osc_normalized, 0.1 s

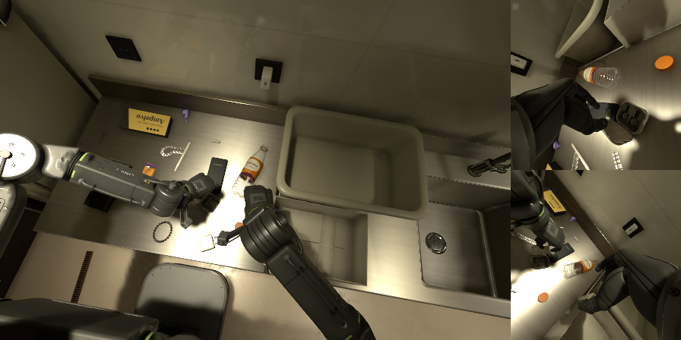R 399 -274 1061, -1 0 -100, 97 25 -1, 40, tips 13 3 104, 13 75 105, 5 37 62, -9 33 56, -18 32 50. L 462 -120 901, 14 13 -98, -70 72 0, 11, tips 13 -23 104, 13 -56 106, 5 -36 62, -8 -34 55, -18 -33 50. Base. Camera 249 -282 1666, 38 2 -92, 16 -99 5

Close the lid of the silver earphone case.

[0.015, 0.001, -0.041, 0.043, -0.005, -0.035, -0.02, 0.000, -0.009, -0.005, 0.002, 0.013, -0.001, 0.000, 0.000, 0.000, 0.000, 0.000, 0.000, 0.000, 0.000, 0.000, 0.000, -0.001, 0.034, -0.004, 0.006, 0.007, 0.73, 0.000, 0.000, 0.000, 0.000, 0.000, 0.000, 0.000, 0.000, 0.000, 0.000, 0.000, 0.000, 0.000, 0.000, 0.000, 0.000, 0.000, 0.000]
